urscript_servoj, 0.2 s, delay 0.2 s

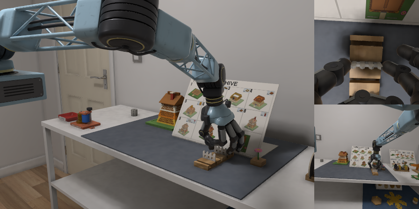R joints 81 85 69 96 87 -58 -71, 666 -435 53, 21 -3 -98, -5 -100 2, 50, tips 0 -38 176, 30 56 178, 0 36 178, -30 -25 119. Torso joints 660. Camera -246 -942 443, 73 65 -22, 66 -75 -2
servoj([1.4102, 1.4868, 1.2103, 1.6747, 1.5252, -1.0092, -1.2421])
rq_move(171)
set_thumb([0.000, -0.038, 0.176])
set_index([0.030, 0.056, 0.178])
set_middle([0.000, 0.036, 0.178])
set_ring([-0.030, -0.025, 0.119])
set_torso([0.660])

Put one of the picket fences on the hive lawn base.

rq_move(199)
set_thumb([0.000, -0.033, 0.176])
set_index([0.030, 0.057, 0.178])
set_middle([0.000, 0.030, 0.177])
set_ring([-0.030, -0.025, 0.120])
